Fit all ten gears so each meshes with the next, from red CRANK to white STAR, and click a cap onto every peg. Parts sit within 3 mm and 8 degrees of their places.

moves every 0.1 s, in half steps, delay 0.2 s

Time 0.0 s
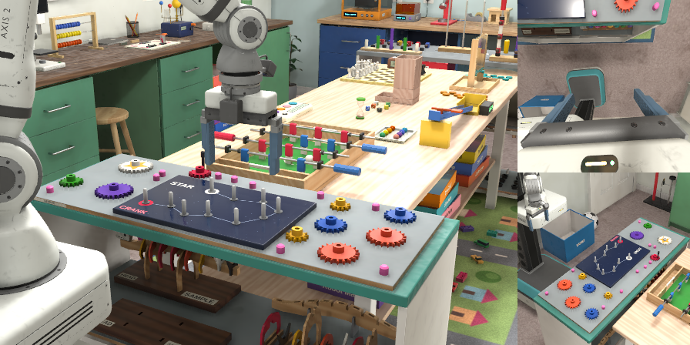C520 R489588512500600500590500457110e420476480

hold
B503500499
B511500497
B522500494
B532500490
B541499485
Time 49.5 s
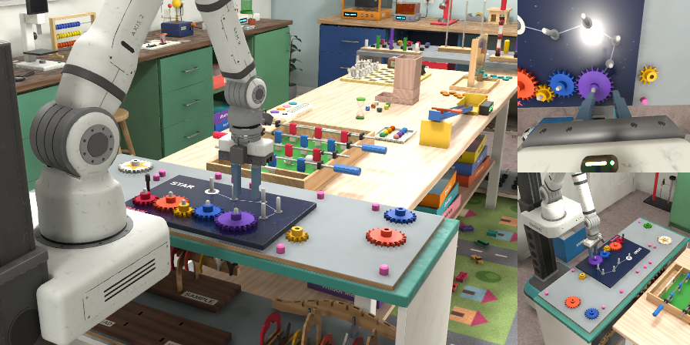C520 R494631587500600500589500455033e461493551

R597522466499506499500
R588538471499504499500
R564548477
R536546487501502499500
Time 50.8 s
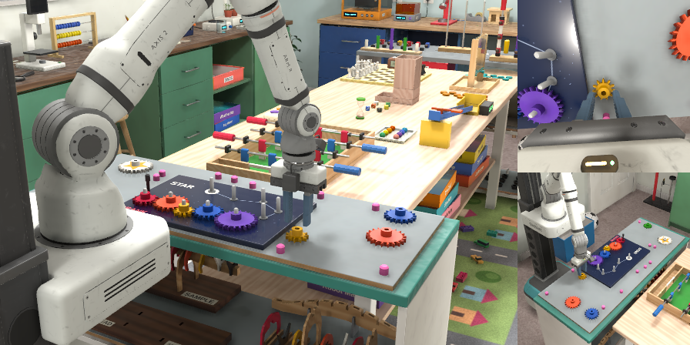C520 R518642578500600501587500451033e479504550

R499528499
R499518499
hold
hold
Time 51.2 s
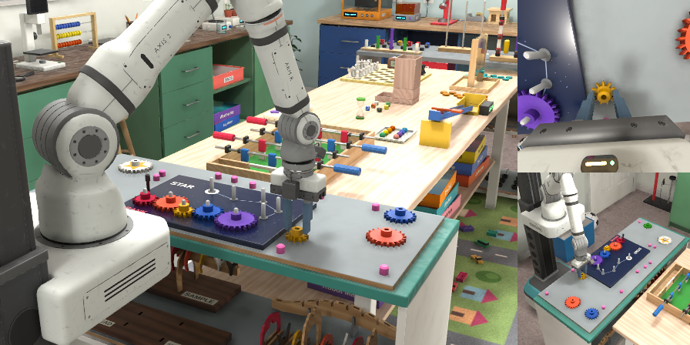C520 R517648578500600501587500451033e482507552

hold
hold
R500500500500500500467
hold
hold
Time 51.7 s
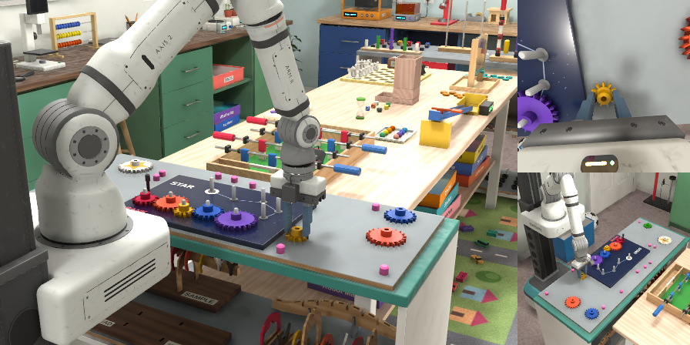C520 R517649578500600501587500451033e482508552

hold
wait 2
R500496500
R500484500
R499468501500502500500
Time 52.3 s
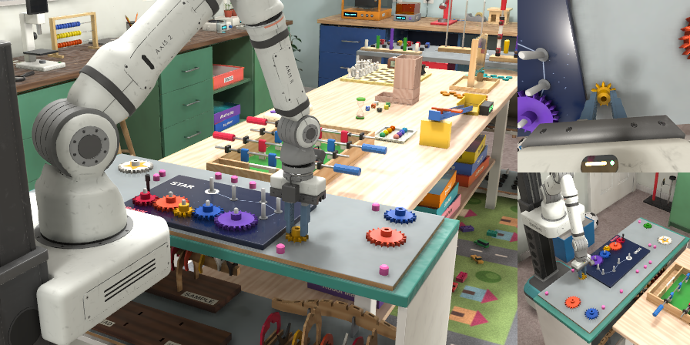C520 R517649578501600501587500451023e482508552

R496440504500506500500
R492420509499510501500
R485422516499514501500
R475444526500516500500
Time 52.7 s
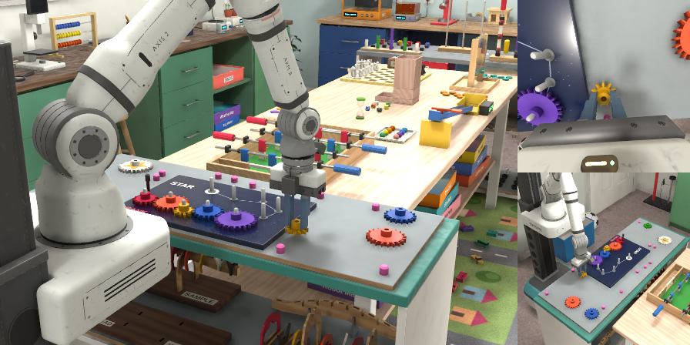C520 R517642579501600501586500449023e479504550

R460472542500518500500
R447492557500520500500
R439504566500518500500
R439510566500512500500
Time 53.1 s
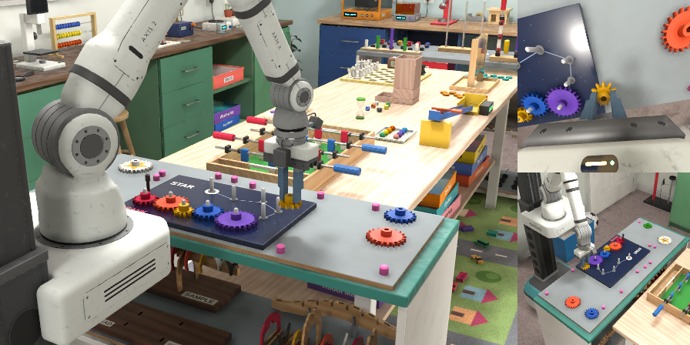C520 R512630584500600500580500440023e470497549

R450512550501506501500
R469514531
R487512512
R496508504
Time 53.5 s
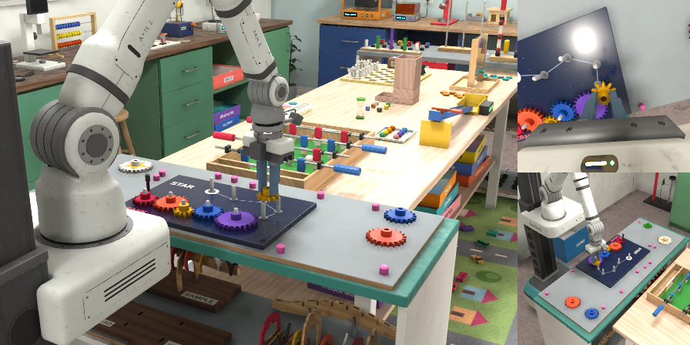C520 R501632596501600500574499433023e465498556

hold
hold
R501500499
hold
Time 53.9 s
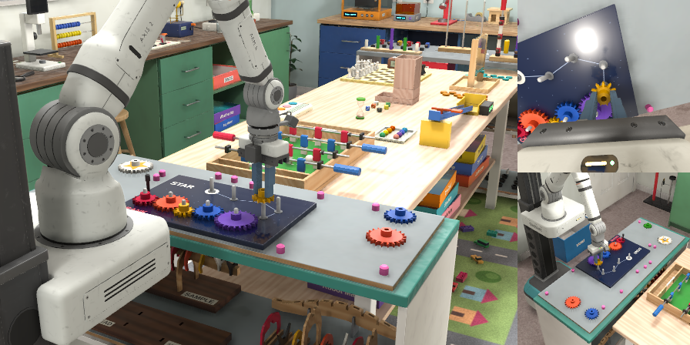C520 R499634598500600501574500433023e465499558

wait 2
R499504499
R500510497
R500516497
R500520500
R500532500
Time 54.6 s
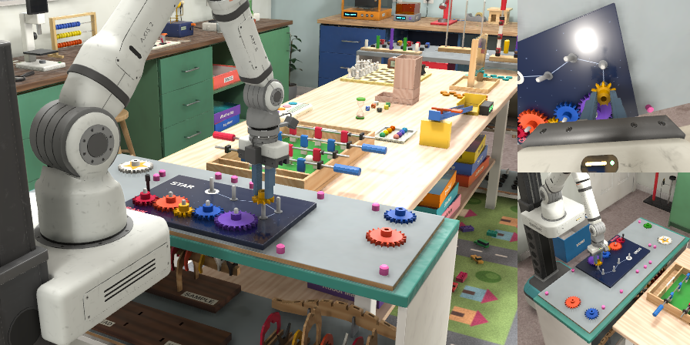C520 R499635598500600501574500433023e466500559

R500542500
R500538500
R499526499
R499512499
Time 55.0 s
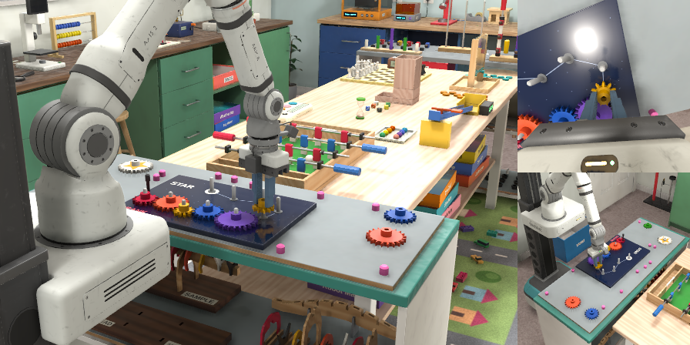C520 R499642598500600500574500433023e469504562

hold
hold
hold
R500500500500502500510
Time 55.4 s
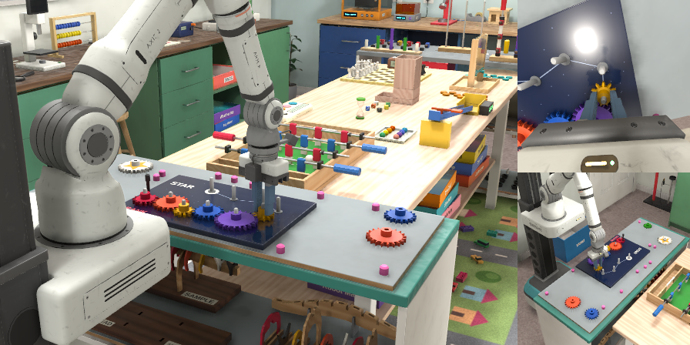C520 R499645598500600501574500433023e469505563

hold
hold
hold
hold
hold
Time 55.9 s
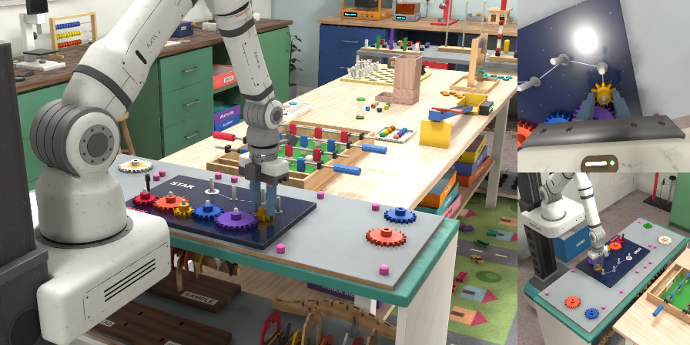C520 R499645598500600501574500432033e469505563

R500490500
R500474500
R497454500
R493434502
R484436509500498500500
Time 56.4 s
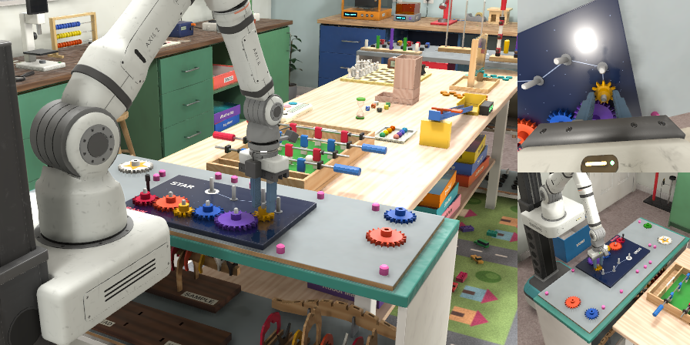C520 R499640598500600501573500432033e467502561

R470458516
R448484526
R424496537499498501500
R406498545500496500500
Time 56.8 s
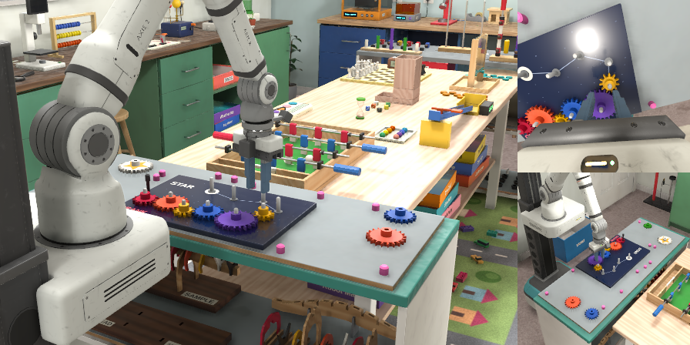C520 R495631600500600501574500433033e462497558

R398500548500496500500
R397500550500496500500
R395500551500496500500
R395500551501494501500
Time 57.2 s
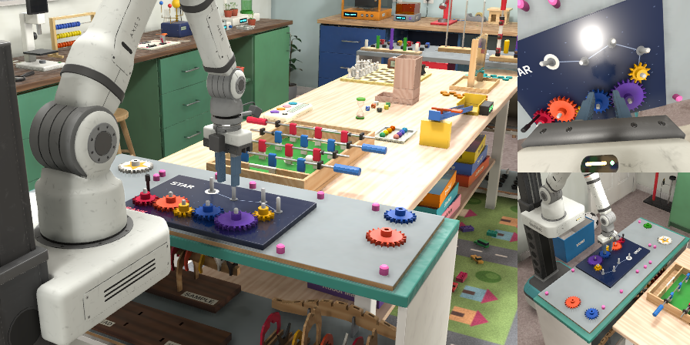C520 R476631609501600500575500434033e453496562

R397500550501492501500
R398500551500492503500
R397500553499492501500
R395500551500492500500
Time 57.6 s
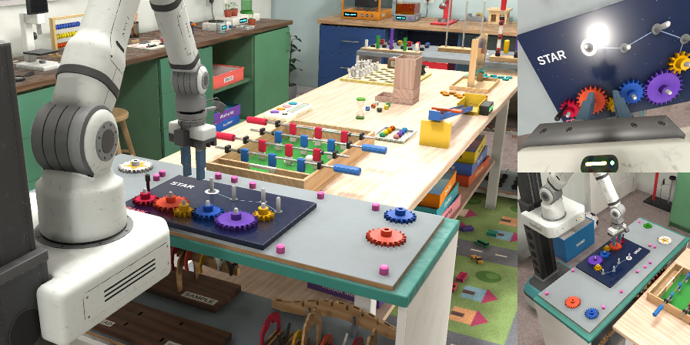C520 R455631620501600500578500438033e441496568

R395500551501492501500
R397500550501492501500
R398500551501492501500
R398500551500492500500
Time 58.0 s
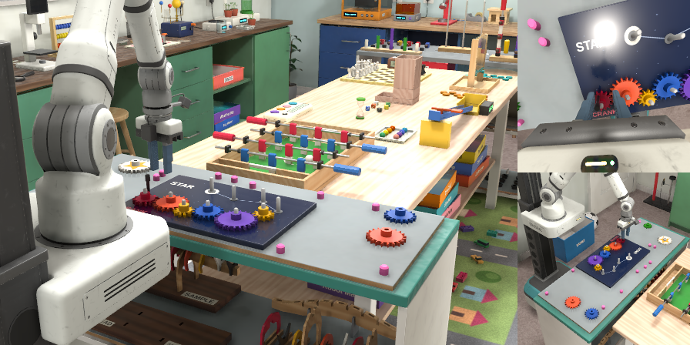C520 R434631631500600500582500442033e430499574

R397500550499492501500
R397500553
R397500553501494501500
R395500551
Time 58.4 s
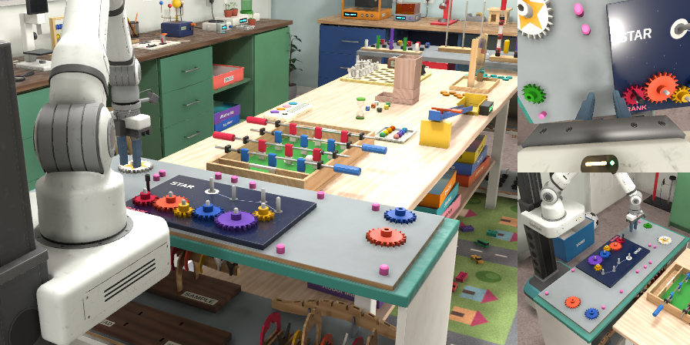C520 R414631641500600500585500447033e419503579

R397500550501496501500
R397504550500496500500
R398508551
R402520549501498501500
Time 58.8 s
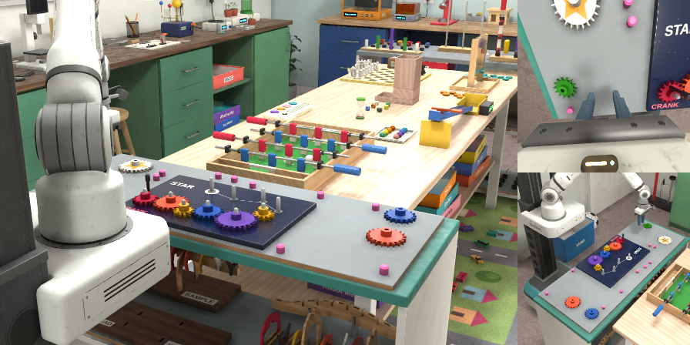C520 R393631652500600500586500449033e408510584

R413538543
R435550531
R464548516
R486532506
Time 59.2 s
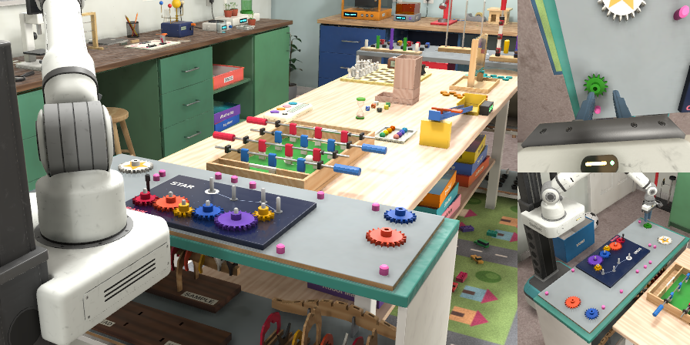C520 R375636662500600500587500450033e397521590

R499516501
R500506500
hold
hold
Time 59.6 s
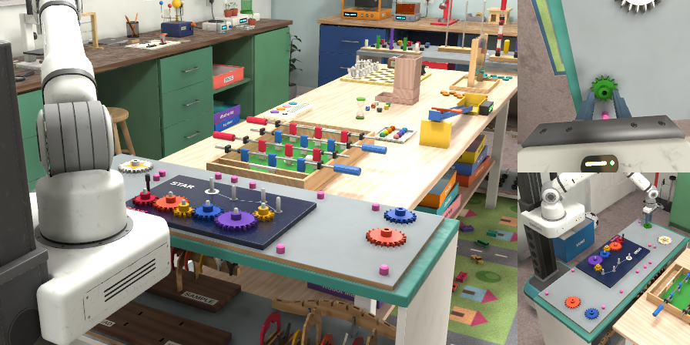C520 R371642663500600501587500450033e394527593

hold
R501512499
R501522499
R501530499
R501526501
